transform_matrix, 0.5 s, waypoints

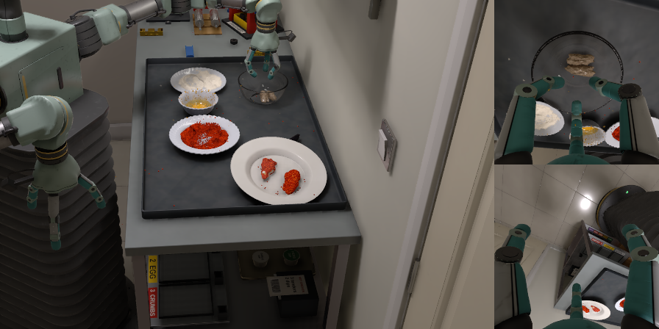R 417 -320 229, 0 0 -100, -50 86 0, 142, tips 0 -82 147, 71 41 147, -71 41 147. L 399 669 104, 0 0 -100, 96 -28 0, 44, tips 0 30 147, 26 -15 146, -26 -15 147. Base. Camera 1189 -1067 1108, -35 73 -59, 89 46 3
right matrix: -0.863 -0.504 -0.002 0.417 -0.504 0.863 0.001 -0.320 0.001 0.002 -1.000 0.229; gripper: 0.142; thumb: 0.000 -0.082 0.147; index: 0.071 0.041 0.147; middle: -0.071 0.041 0.147
left matrix: 0.283 0.959 0.000 0.399 0.959 -0.283 -0.001 0.669 -0.001 0.000 -1.000 0.104; gripper: 0.044; thumb: 0.000 0.030 0.147; index: 0.026 -0.015 0.146; middle: -0.026 -0.015 0.147
base: 0.000 0.000 0.000

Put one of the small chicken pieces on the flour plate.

right matrix: -0.863 -0.506 -0.005 0.416 -0.506 0.863 0.000 -0.320 0.004 0.002 -1.000 0.229; thumb: 0.000 -0.083 0.146
left matrix: 0.066 0.998 -0.003 0.398 0.998 -0.066 -0.011 0.666 -0.011 -0.002 -1.000 0.091; gripper: 0.042; thumb: 0.000 0.029 0.147; index: 0.026 -0.015 0.147; middle: -0.025 -0.015 0.147
